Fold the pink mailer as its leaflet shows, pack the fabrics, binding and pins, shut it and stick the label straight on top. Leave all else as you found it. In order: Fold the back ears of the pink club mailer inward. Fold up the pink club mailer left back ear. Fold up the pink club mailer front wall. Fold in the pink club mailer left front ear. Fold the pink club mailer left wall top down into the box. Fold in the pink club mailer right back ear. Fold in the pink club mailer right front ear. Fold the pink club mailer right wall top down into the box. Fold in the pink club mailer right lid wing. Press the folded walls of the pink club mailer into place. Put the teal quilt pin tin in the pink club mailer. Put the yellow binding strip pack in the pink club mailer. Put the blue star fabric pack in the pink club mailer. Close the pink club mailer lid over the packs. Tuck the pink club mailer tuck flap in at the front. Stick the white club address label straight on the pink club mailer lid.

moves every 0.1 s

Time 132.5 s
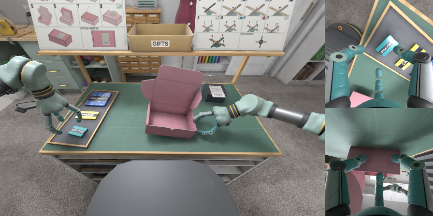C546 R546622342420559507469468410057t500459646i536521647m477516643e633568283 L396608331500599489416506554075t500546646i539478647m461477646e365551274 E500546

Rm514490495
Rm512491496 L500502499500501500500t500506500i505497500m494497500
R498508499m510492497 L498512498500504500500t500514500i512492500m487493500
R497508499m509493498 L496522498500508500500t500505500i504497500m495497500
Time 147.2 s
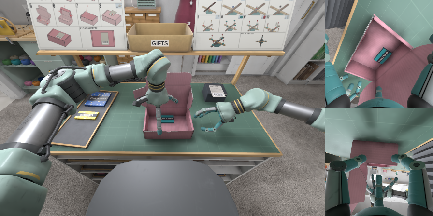C546 R548616341421561507468469410066t500459646i536521647m465520647e634564280 L496605342500600502409499542142t500608628i594446629m405445629e429555324 E500546

L474499499500501500500t500497502i495503504m505503504
L452499500499502500500t500497504i496502503m504502503
L434500501499503500500t500497503i498501501m502501501
L428500501498503500500t500494505i496503504m504502504
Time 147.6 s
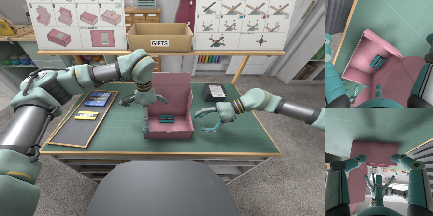C546 R548616341421561507468469410066t500459646i536521647m465520647e634564280 L482605342500600501410500544142t500604631i591447632m408447632e418555321 E500546

L427500500498503500500t500498501i500501500m501500500
L428499500498503500500t500497502i496502503m504502503
L429500501499503500500t500498502i498501500m501501500
L429501502499503500500t500497503i497501501m503502501
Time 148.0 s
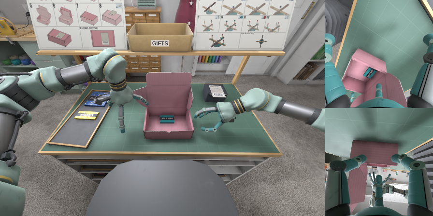C546 R548616341421561507468469410066t500459646i536521647m465520647e634564280 L461606343500600499411501546142t500601633i588449635m412449634e398554312 E500546

L428502504499503500500t500497503i497502502m503502502
L428503507498503501500t500496504i496502504m504502503
L429505510498503501500t500495504i496502504m504502504
L430506511498503501500t500495504i495503504m505503504
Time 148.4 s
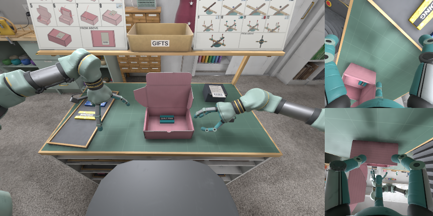C546 R548615341421561507468469410066t500459646i536521647m465520647e634564280 L435607346500600497413501550142t500595639i583452638m416451637e385553301 E500546

L430507512499503500500t500496503i496503503m505503504
L430507512499503500500t500496502i494504504m505503503
L430509512499503500500t500496502i496502503m504502503
L432513511m503502502
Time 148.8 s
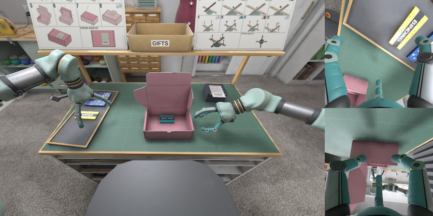C546 R548615341421561507468469410066t500459646i536521647m465520647e634564280 L412610350500600495415503553142t500590641i578455642m421454641e377552292 E500546

L434521507t500495502i494503503m507504504
L442526504500501501500t500501500i498501501m501501501
L460521500t500497501i494504503m505503503
L479511500t500501500i500500501m499500500
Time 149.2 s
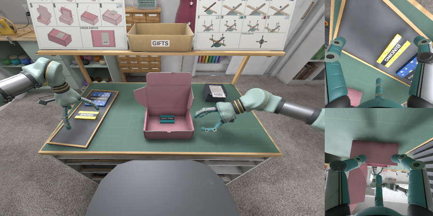C546 R548615341421561507468469410066t500459646i536521647m465520647e634564280 L394618352500600495416503554142t500588643i574458644m425457644e373555287 E500546

Li503498499m498499499
hold
hold
hold
hold
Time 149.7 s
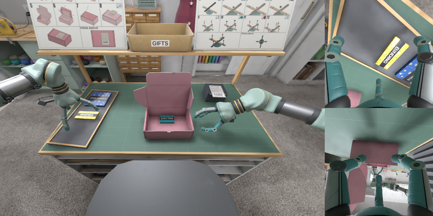C546 R548615341421561507468469410066t500459646i536521647m465520647e634564280 L393618352499600495416502554142t500589643i577455643m423456642e373555287 E500546

L501498499
L503498499
hold
hold
hold
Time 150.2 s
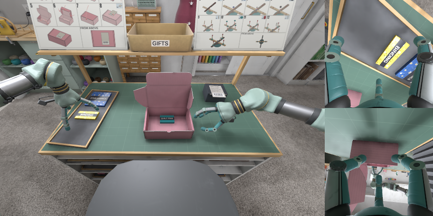C546 R548615341421561507468469410066t500459646i536521647m465520647e634564280 L394618352499600495416502554142t500589643i577455643m423456642e373555287 E500546

L500500499i499501500m501500500
L500506499
L500513499t500499501m501501501
L500519500
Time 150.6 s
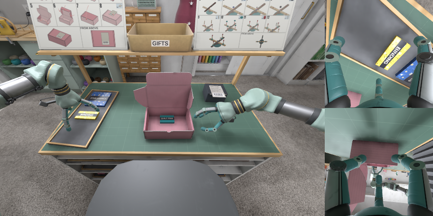C546 R548615341421561507468469410066t500459646i536521647m465520647e634564280 L394621352499600495416502554142t500589643i576456643m424456643e373556287 E500546

L500521500t500498501i499500501m501501501
L500520500t500496501i497502502m503501501
L500517499t500498501i499501501m501501501
L500515499t500498501i497502501m503502502
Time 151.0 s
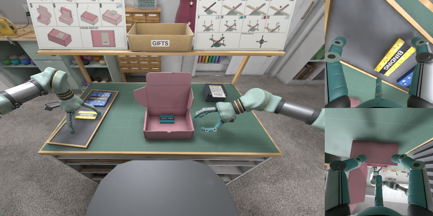C546 R548615341421561507468469410066t500459646i536521647m465520647e634564280 L394628352499600495416502554142t500586644i575457644m425457644e374559288 E500546

L500513499t500495502i493504503m507504504
L500509499t500499500i498501501m501500500
Lt500502499i502498499m498499499
Li504497498
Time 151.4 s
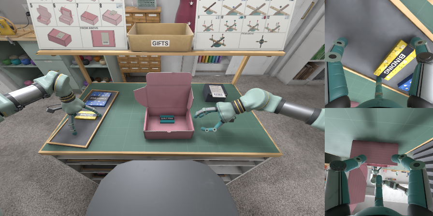C546 R548615341421561507468469410066t500459646i536521647m465520647e634564280 L394631352499600495416502554142t500585644i572458645m427458645e374561288 E500546

Lt500497502i494503501m506504501
Lt500487502i492505502m509505502
Lt500484502i492505502m509505502
Lt500488501i489507501m512507501
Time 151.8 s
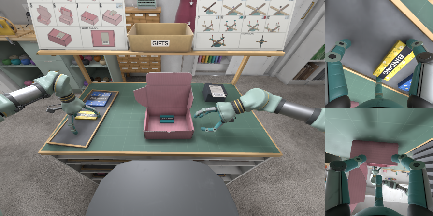C546 R548615341421561507468469410066t500459646i536521647m465520647e634564280 L394631352499600495416502554135t500574646i565462647m433460646e374561288 E500546

Lt500503500i489506500m501501500
Lt500506501i490506500m500502501
Li490506500
Li490506500
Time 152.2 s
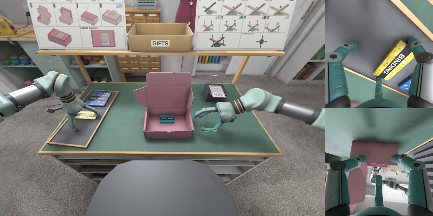C546 R548615341421561507468469410066t500459646i536521647m465520647e634564280 L394631352499600495416502554128t500580647i552470647m434461646e374561288 E500546

Li490506500
Li490506500
Li490506500
Li490506500
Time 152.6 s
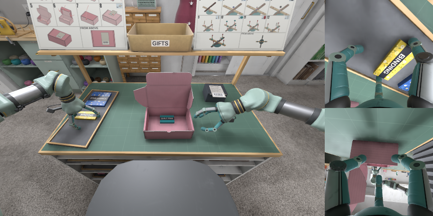C546 R548615341421561507468469410066t500459646i536521647m465520647e634564280 L394631352499600495416502554119t500580647i540477647m434462646e374561288 E500546

Lt500494500i498501500m504502501
Lt500489501i496502499m510506502
Lt500486502i493504498m515509503
Li492505498m515511503
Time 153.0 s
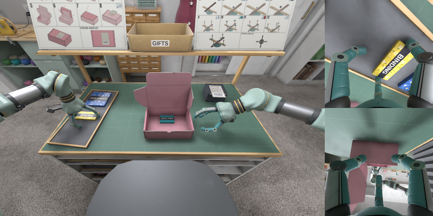C546 R548615341421561507468469410066t500459646i536521647m465520647e634564280 L394631352500600495416502554111t500575647i535480646m437460647e374561288 E500546

hold
Lm511512503
Lm510513503
hold
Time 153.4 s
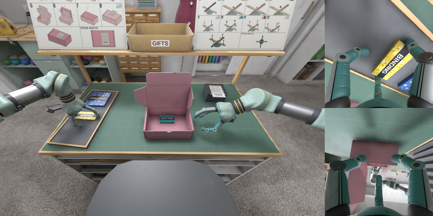C546 R548615341421561507468469410066t500459646i536521647m465520647e634564280 L394631352500600495416502554106t500575647i530483645m438460647e374561288 E500546

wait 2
L500498499
L500495499
L500490499
L501484499m509514502
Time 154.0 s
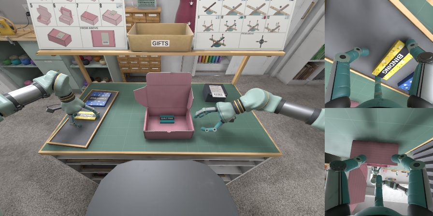C546 R548615341421561507468469410066t500459646i536521647m465520647e634564280 L394630352500600495416502554105t500575647i530483645m438460647e374561288 E500546

L501479499
L501475499
L500475499
L500482499
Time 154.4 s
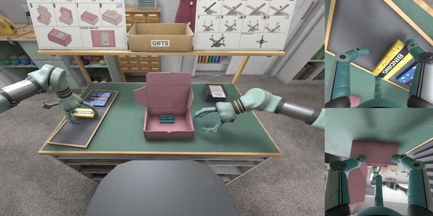C546 R548615341421561507468469410066t500459646i536521647m465520647e634564280 L394624352499600495416502554106t500575647i530483645m438461647e373558287 E500546

L500490499
hold
hold
hold
L511483495
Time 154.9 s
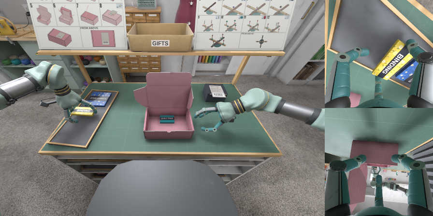C546 R548615341421561507468469410066t500459646i536521647m465520647e634564280 L394621352499600495416502554106t500575647i530483645m438461647e373557287 E500546

L523468491
L535459487
L543461485
L549472485500499500500
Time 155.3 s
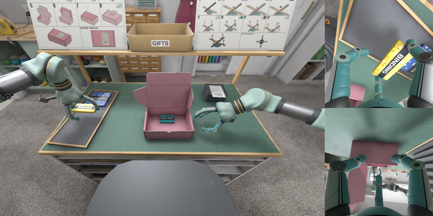C546 R548615341421561507468469410066t500459646i536521647m465520647e634564280 L403610349499600495416502554106t500575647i530483645m438461647e373552288 E500546

L554483485t500489502m509514502
L557492485499498499500
L558496485499498499500
L558498484
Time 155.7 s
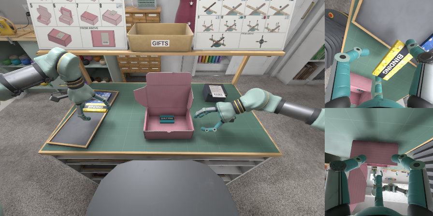C546 R548616341421561507468469410066t500459646i536521647m465520647e634564280 L421606344500600495415502552106t500574647i530483645m437461646e377551293 E500546

L559498485500498500500
L559499485
L559499485500498500500
L558499484500498499500
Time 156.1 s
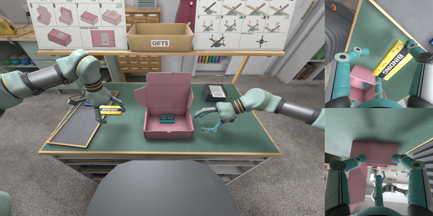C546 R548616341421561507468469410066t500459646i536521647m465520647e634564280 L438606340499600495414502551106t500574647i530483645m437461646e385553301 E500546

L558499484500498499500
L558499485
L558499485500498500500
L558499485
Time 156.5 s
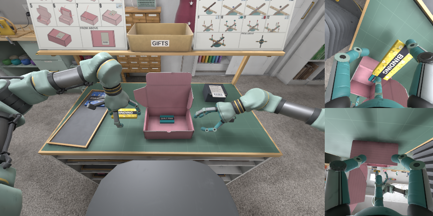C546 R548616341421561507468469410066t500459646i536521647m465520647e634564280 L460606335500600495413502549106t500574647i530483645m437461646e396555310 E500546

L559499485
L559499487500500499500
L559499490
L559499494
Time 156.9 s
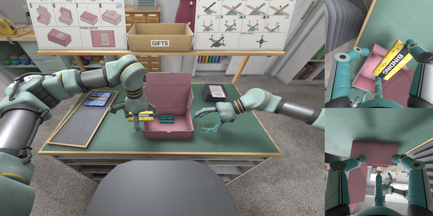C546 R548616341421561507468469410066t500459646i536521647m465520647e634564280 L480606331500600495412502548106t500574647i530483645m437461646e412557319 E500546

L559499496
L559500498
L557505499
L547518499e548518507
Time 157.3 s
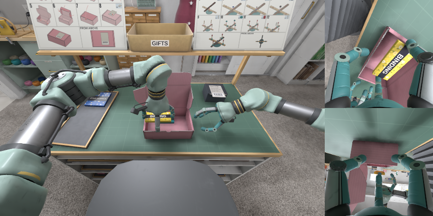C546 R548616341421561507468469410066t500459646i536521647m465520647e634564280 L499607330500600494412502548106t500574647i530483645m437461646e430558324 E500546

L535534499
L519547499
L508552499
L501542499
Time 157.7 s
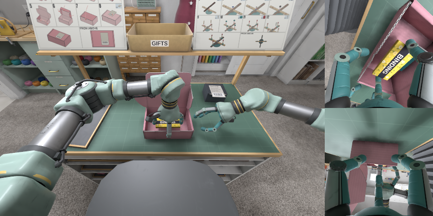C546 R548616341421561507468469410066t500459646i536521647m465520647e634564280 L508620330500600494412503548106t500574647i530483645m437461646e439568324 E500546

L499529499
L499517499
L499513499
L499511499
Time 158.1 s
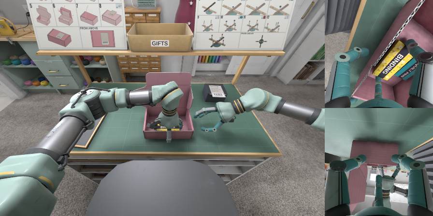C546 R548616341421561507468469410066t500459646i536521647m465520647e634564280 L509629330500600494412503548106t500574647i530483645m437461646e439574323 E500546

L499510499
L499507499
hold
hold
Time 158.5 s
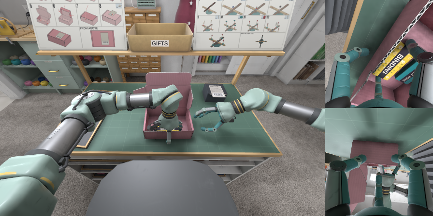C546 R548616341421561507468469410066t500459646i536521647m465520647e634564280 L509632330500600494412503548106t500574647i530483645m437461646e439576323 E500546

hold
hold
hold
L499499499
L498499499
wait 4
Lt500494502m508509502
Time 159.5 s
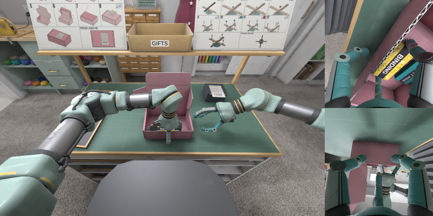C546 R548616341421561507468469410066t500459646i536521647m465520647e634564280 L508632330500600495412503548106t500575647i530483645m437461646e439576323 E500546

Lt500497501m502503501
Lt500501500i501500500m499500500
Lt500501500i502499500m498499500
Lt500503499i503498500m497499500
Lt500504499i504497500m497499500
Lt500507499i519489501m490496497
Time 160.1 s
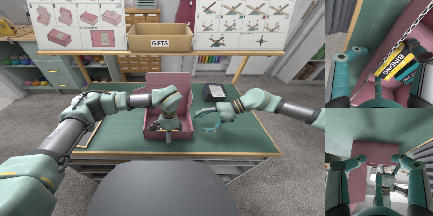C546 R548616341421561507468469410066t500459646i536521647m465520647e634564280 L508632330500600495412503548116t500580646i533481645m432459646e439576323 E500546

Lt500511497i533481502m484493492
Lt500508497i535479500m484492490
Lt500504498i527484497m491495494
Lt500499500m498499498
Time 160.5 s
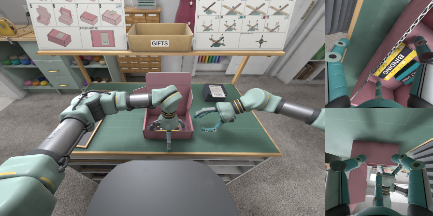C546 R548616341421561507468469410066t500459646i536521647m465520647e634564280 L508632330500600495412503548142t500589643i571459646m417451637e439576323 E500546

Li507496498m503502503
Lm505503504
Lm506504505
Lm506504505
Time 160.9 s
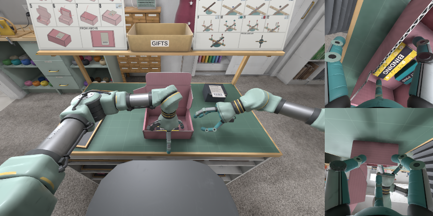C546 R548616341421561507468469410066t500459646i536521647m465520647e634564280 L508632330500600495412503548142t500587644i575456644m422455642e439576323 E500546

hold
L499497499m502501502
L499489499
L499478499
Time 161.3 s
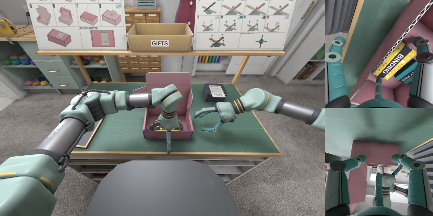C546 R548616341421561507468469410066t500459646i536521647m465520647e634564280 L508632330500600495412503548142t500587644i575456644m424456644e439575323 E500546

L499463499
L499452499
L493446499
L486448499
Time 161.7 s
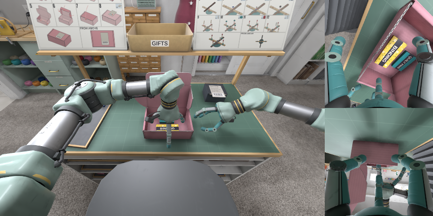C546 R548616341421561507468469410066t500459646i536521647m465520647e634564280 L507616330500600495412503548142t500587644i575456644m424456644e438566324 E500546

L470459499
L460471498
L465484498
L479492498
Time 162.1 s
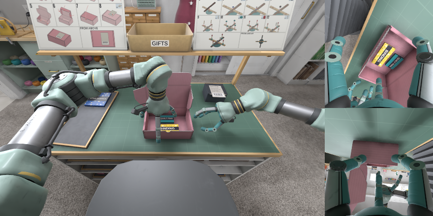C546 R548616341421561507468469410066t500459646i536521647m465520647e634564280 L497607330500600495412503548142t500587644i575456644m424456644e428558324 E500546

hold
hold
hold
hold
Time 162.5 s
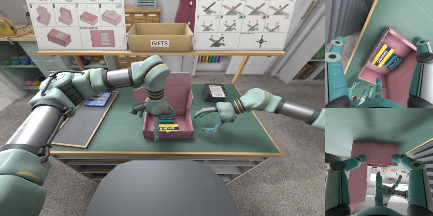C546 R548616341421561507468469410066t500459646i536521647m465520647e634564280 L496607330500600495412503548142t500587644i575456644m424456644e427558323 E500546

L475499501m500500499
L452499503501501500500
L433499504
L428499504501501500500t500501499i501500499m499499499
